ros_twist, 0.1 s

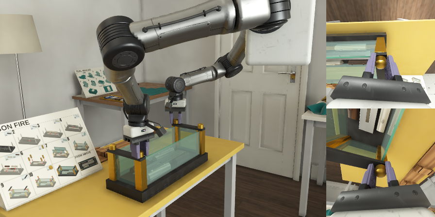R 403 -292 977, 0 0 -100, 99 11 0, 26. L 430 139 977, 0 0 -100, 56 83 0, 26. Base. Camera 74 1080 1369, 27 -94 -23, -96 -27 -3

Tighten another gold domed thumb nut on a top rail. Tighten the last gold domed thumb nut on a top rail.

right_twist: {linear: {x: -0.005, y: 0.004, z: -0.001}, angular: {x: 0.00, y: 0.00, z: -1.17}}
right_gripper: {position: 0.037}
left_twist: {linear: {x: 0.000, y: -0.005, z: -0.001}, angular: {x: 0.00, y: -0.03, z: -1.16}}
left_gripper: {position: 0.037}
cmd_vel: {linear: {x: 0.000, y: 0.000}, angular: {z: 0.00}}
